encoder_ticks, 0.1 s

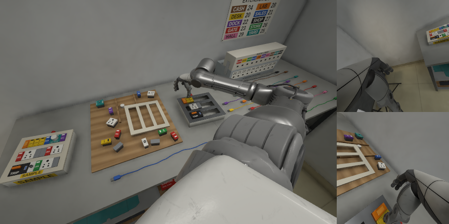R joints -23 69 14 109 56 -50 22, 455 -664 100, 4 -1 -100, 98 -18 4, 75, tips 11 5 134, 25 97 136, 7 96 135, -11 44 71. L joints 35 137 -59 133 102 -19 19, 406 561 310, 0 0 -100, -100 0 0, 104, tips 9 10 133, 25 -112 135, 6 -113 135, -11 -113 131. Torso joints 783. Base. Head -52 46. Camera 101 -65 643, 42 -55 -72, -79 -61 0
1781,2838,2208,3285,2689,1482,2293,75,11,5,134,25,97,136,7,96,135,-11,44,71,2448,3610,1373,3557,3212,1828,2261,104,9,10,133,25,-112,135,6,-113,135,-11,-113,131,783,0,0,2048,1451,2570

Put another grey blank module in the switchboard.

1778,2864,2193,3332,2754,1497,2219,75,11,5,134,25,97,136,7,96,135,-11,44,71,2448,3611,1372,3558,3212,1829,2261,104,9,10,133,25,-112,135,6,-113,135,-11,-113,131,783,0,0,2048,1452,2570
